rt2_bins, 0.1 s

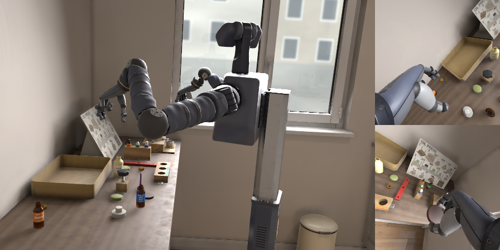R 426 -421 313, 0 1 -100, 100 0 0, 31, tips 15 16 124, 15 81 125, 6 45 64, -10 42 58, -22 41 52. L 466 289 377, 0 0 -100, -100 0 0, 73, tips 15 -3 125, 24 -91 126, 7 -91 125, -10 -40 66, -22 -39 60. Base. Camera -245 1533 682, 30 -93 -22, -94 -32 6

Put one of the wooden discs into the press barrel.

0 128 128 128 128 128 128 212 128 128 128 128 128 128 128 128 128 128 128 128 128 128 128 128 129 128 128 128 128 60 128 128 128 128 128 128 128 128 128 128 128 128 128 128 128 128 128 138
